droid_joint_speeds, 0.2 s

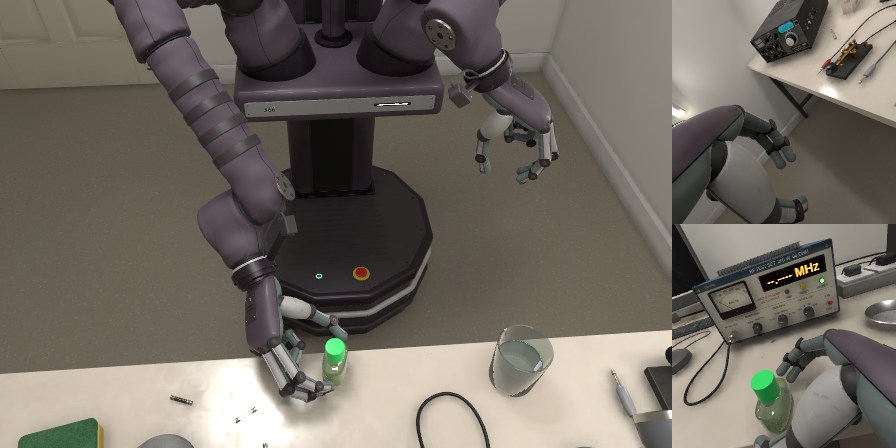R joints 12 55 20 94 -5 -20 26, 767 -60 27, 30 75 -60, 93 -36 2, 70, tips 15 0 139, 24 85 140, 6 85 140, -9 32 70, -22 32 62. L joints -74 74 -103 119 -145 -46 -145, 543 221 169, 0 0 -100, -32 -95 0, 38, tips 15 -15 140, 24 -69 141, 6 -69 141, -9 -32 70, -22 -32 62. Torso joints 444. Camera 1140 -81 716, -68 5 -74, 7 100 0

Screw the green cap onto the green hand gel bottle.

[0.23, -0.29, 0.13, 0.24, -0.11, 0.10, 0.05, 0.39, 0.000, 0.000, 0.000, 0.000, -0.003, 0.005, 0.000, 0.000, 0.000, 0.000, 0.000, 0.000, 0.000, 0.000, 0.000, 0.00, 0.00, 0.00, 0.00, 0.00, 0.00, 0.00, 0.67, 0.000, 0.000, 0.000, 0.000, 0.000, 0.000, 0.000, 0.000, 0.000, 0.000, 0.000, 0.000, 0.000, 0.000, 0.000, 0.000]
